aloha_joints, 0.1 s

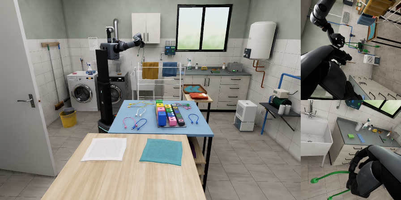R joints 74 92 -46 128 89 -75 61, 533 -205 564, -4 14 -99, 100 2 -4, 0, tips 18 46 107, 25 60 107, 6 45 63, -14 43 56. L joints 28 40 13 127 -97 86 129, 452 121 562, 62 -20 -75, 0 97 -26, 96, tips 17 13 122, 29 -106 123, 6 -107 125, -18 -107 121. Torso joints 929. Base. Camera -1579 -2402 736, 68 65 -34, 69 -73 0
[0.481, 0.706, 0.226, 2.216, -1.690, 1.496, 2.258, 1.00, 0.017, 0.013, 0.122, 0.029, -0.106, 0.123, 0.006, -0.107, 0.125, -0.018, -0.107, 0.121, 1.290, 1.611, -0.811, 2.234, 1.557, -1.306, 1.057, 0.00, 0.018, 0.046, 0.107, 0.025, 0.060, 0.107, 0.006, 0.045, 0.063, -0.014, 0.043, 0.056, 0.929, 0.000, 0.000, 0.000]

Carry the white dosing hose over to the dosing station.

[0.482, 0.705, 0.223, 2.213, -1.692, 1.495, 2.257, 1.00, 0.017, 0.013, 0.122, 0.030, -0.106, 0.123, 0.006, -0.107, 0.124, -0.018, -0.107, 0.121, 1.289, 1.608, -0.812, 2.230, 1.556, -1.306, 1.055, 0.00, 0.020, 0.059, 0.098, 0.024, 0.049, 0.102, 0.006, 0.044, 0.064, -0.013, 0.043, 0.056, 0.929, 0.007, 0.000, -0.013]
